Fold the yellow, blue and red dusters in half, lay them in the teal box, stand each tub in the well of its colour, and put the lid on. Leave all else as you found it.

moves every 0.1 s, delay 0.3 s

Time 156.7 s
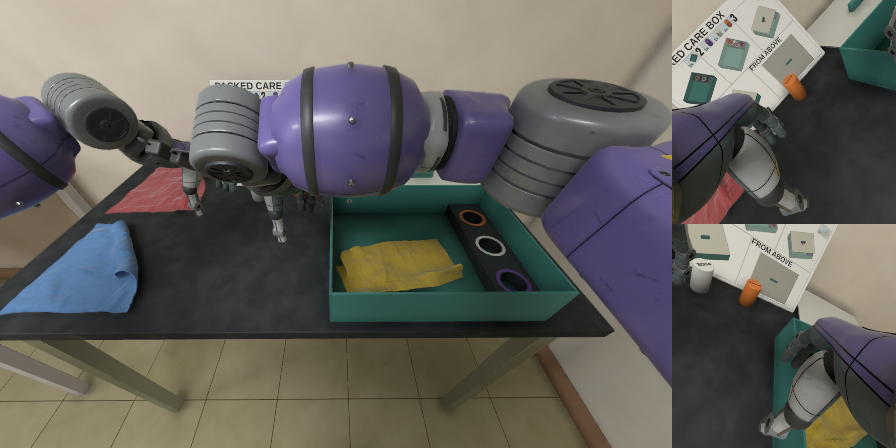C542 R480573331501600499534500594072t515503625i521591625m504590625r488591621e547523299 L438573349500600500466500406072t515497624i521409625m504410625r488410622e387535266 E500542

R488500501 L488500502
R496500501501500501500
hold
hold
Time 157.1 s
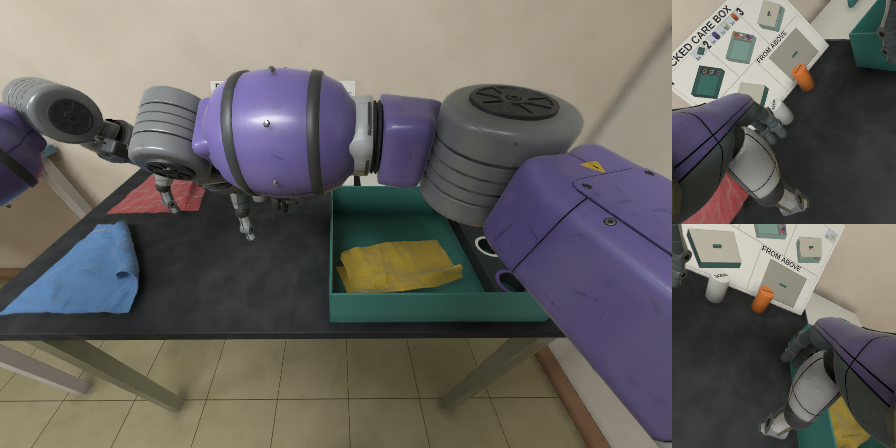C542 R467574333501600499540501592072t515503625i521591625m504590625r488591621e531524297 L425574352500600500460500408072t515497624i521409625m504410625r488410622e385535263 E500542

hold
hold
B501502504
B504506516
B507512532
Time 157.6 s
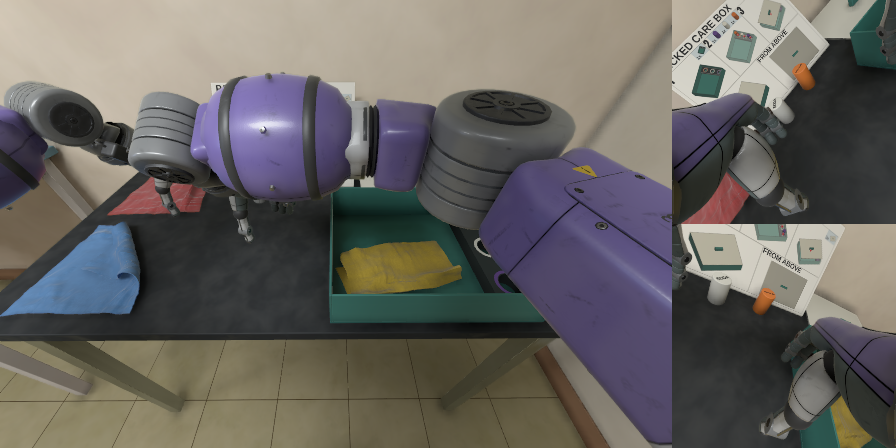C542 R466575334500600500540500592072t515503625i521591625m504590625r488591621e530525297 L424575352500600500460500408072t515497624i521409625m504410625r488410622e385536263 E500542

R498501500 B510519547
B513525560
B515528568
B515529571
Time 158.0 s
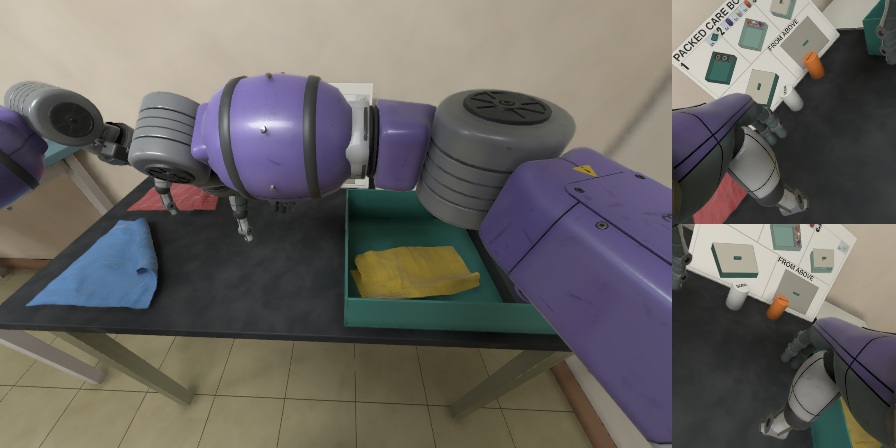C542 R466575334500600500540500592072t515503625i521591625m504590625r488591621e533525296 L424575352500600500460500408072t515497624i521409625m504410625r488410622e386536264 E500542

B515527568
B513524559
B511520550
B507514535
